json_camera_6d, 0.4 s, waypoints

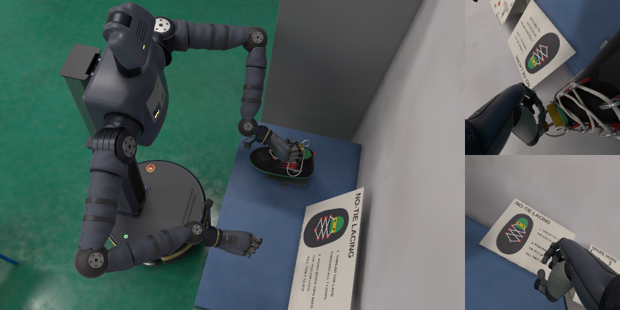R 66 294 1518, 48 38 79, 86 -4 -51, 5, tips 18 33 107, 18 61 108, 6 44 74, -10 40 66, -21 39 60. L 256 -13 1676, 94 -5 34, -21 -86 46, 0, tips 16 -38 106, 19 -52 109, 7 -45 63, -10 -43 56, -22 -42 51. Base. Camera 1637, 4 -49 -87
{"right": {"position": [0.066, 0.294, 1.518], "rotation": [0.157, -0.924, 0.348, 0.861, -0.045, -0.507], "gripper": 0.005, "thumb": [0.018, 0.033, 0.107], "index": [0.018, 0.061, 0.108], "middle": [0.006, 0.044, 0.074], "ring": [-0.010, 0.040, 0.066], "little": [-0.021, 0.039, 0.060]}, "left": {"position": [0.256, -0.013, 1.676], "rotation": [-0.272, 0.500, 0.822, -0.213, -0.865, 0.455], "gripper": 0.000, "thumb": [0.016, -0.038, 0.106], "index": [0.019, -0.052, 0.109], "middle": [0.007, -0.045, 0.063], "ring": [-0.010, -0.043, 0.056], "little": [-0.022, -0.042, 0.051]}, "base": [0.000, 0.000, 0.000]}

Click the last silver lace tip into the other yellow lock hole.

{"right": {"position": [0.066, 0.294, 1.518], "rotation": [0.157, -0.924, 0.348, 0.861, -0.045, -0.507], "gripper": 0.005, "thumb": [0.018, 0.032, 0.107], "index": [0.018, 0.061, 0.108], "middle": [0.006, 0.044, 0.074], "ring": [-0.010, 0.040, 0.066], "little": [-0.022, 0.039, 0.059]}, "left": {"position": [0.257, -0.013, 1.677], "rotation": [-0.273, 0.500, 0.822, -0.213, -0.865, 0.455], "gripper": 0.005, "thumb": [0.017, -0.031, 0.106], "index": [0.018, -0.060, 0.108], "middle": [0.007, -0.045, 0.065], "ring": [-0.010, -0.042, 0.057], "little": [-0.021, -0.041, 0.052]}, "base": [0.000, 0.000, 0.000]}
